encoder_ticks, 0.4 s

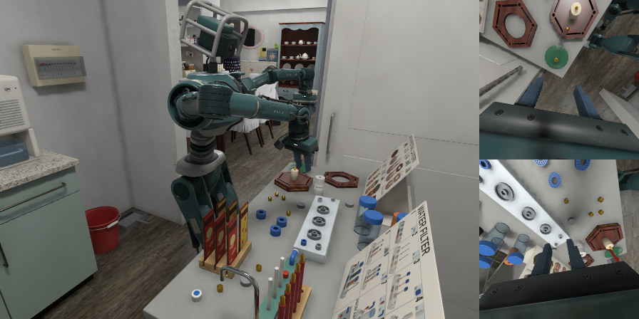R joints 109 48 -114 111 100 -59 -3, 459 -146 1044, 14 27 -95, -89 46 0, 30. L joints 130 77 -119 120 -77 95 -38, 359 341 1112, 0 0 -100, -98 -18 0, 60. Torso joints 465. Base. Camera 591 -1092 1436, -35 86 -37, 93 38 1
3294,2588,751,3307,3189,1378,2009,30,3532,2919,696,3416,1172,3126,1617,60,465,0,0,2048

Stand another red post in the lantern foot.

3304,2664,732,3273,3215,1350,1905,30,3532,2918,696,3416,1173,3126,1617,60,465,0,0,2048
